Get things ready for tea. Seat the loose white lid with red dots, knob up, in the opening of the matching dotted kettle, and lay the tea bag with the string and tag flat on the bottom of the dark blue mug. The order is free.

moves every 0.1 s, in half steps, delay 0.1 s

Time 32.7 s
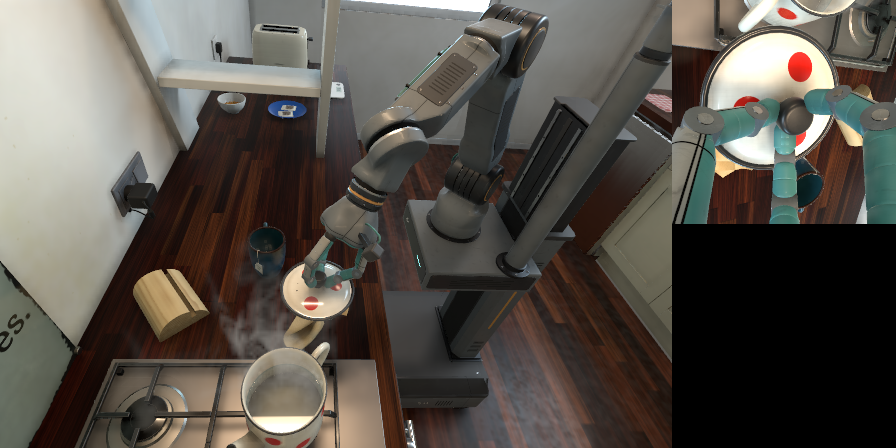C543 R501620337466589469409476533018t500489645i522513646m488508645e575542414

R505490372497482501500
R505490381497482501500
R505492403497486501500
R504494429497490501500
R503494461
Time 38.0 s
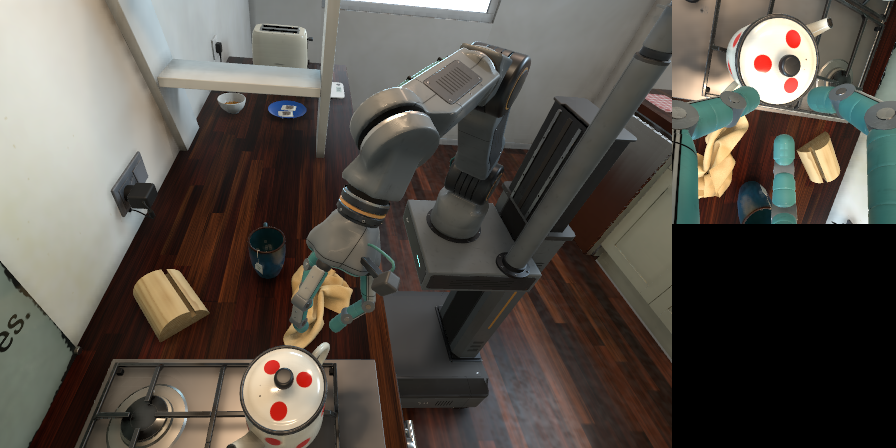C543 R498604312471589464405477520042t500471646i525514646m475515646e566553396

hold
hold
hold
hold
hold
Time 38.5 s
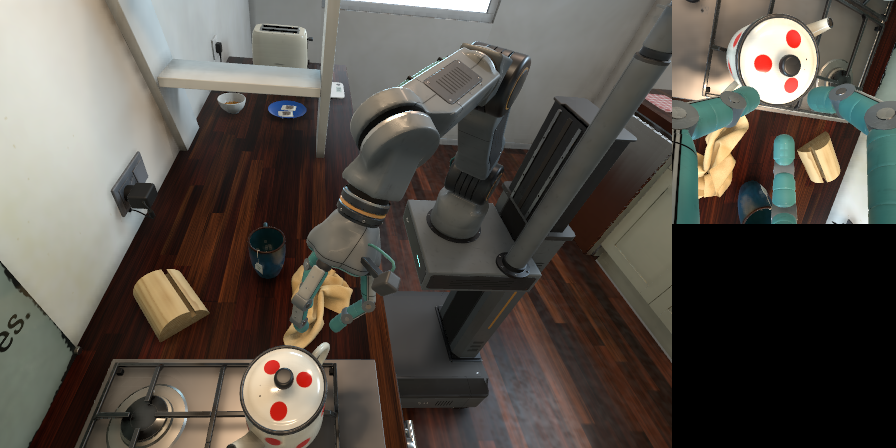C543 R498604312471589464405477520042t500471646i525514646m475515646e566553396

hold
hold
hold
hold
hold
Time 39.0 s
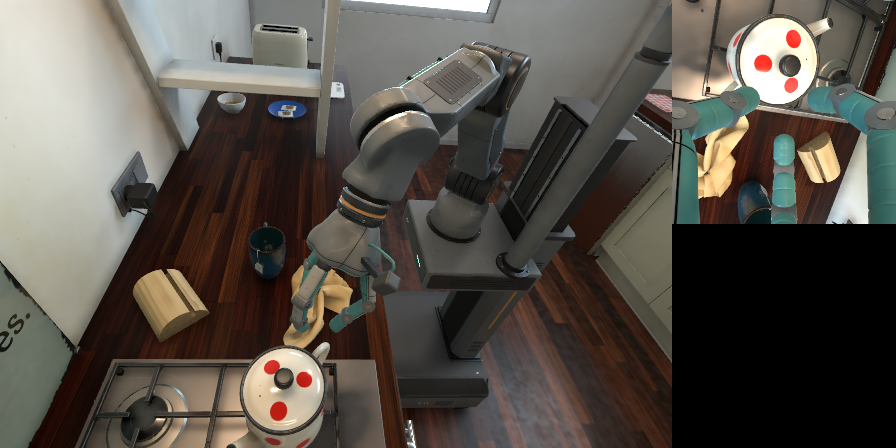C543 R498604312471589464405477520042t500471646i525514646m475515646e566553396

done
